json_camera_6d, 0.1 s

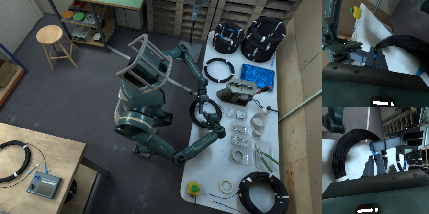R 309 49 1346, -24 -50 83, 10 -87 -49, 9. L 278 37 1347, -6 100 3, -14 -4 99, 8. Base. Camera 2053, 0 -44 -90
{"right": {"position": [0.309, 0.049, 1.346], "rotation": [-0.966, 0.037, -0.257, 0.096, -0.868, -0.488], "gripper": 0.009}, "left": {"position": [0.278, 0.037, 1.347], "rotation": [-0.989, -0.053, -0.140, -0.138, -0.041, 0.990], "gripper": 0.008}, "base": [0.000, 0.000, 0.000]}

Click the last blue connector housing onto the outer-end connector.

{"right": {"position": [0.306, 0.048, 1.346], "rotation": [-0.963, 0.043, -0.266, 0.096, -0.868, -0.488], "gripper": 0.024}, "left": {"position": [0.281, 0.036, 1.347], "rotation": [-0.989, -0.042, -0.140, -0.138, -0.042, 0.990], "gripper": 0.000}, "base": [0.000, 0.000, 0.000]}
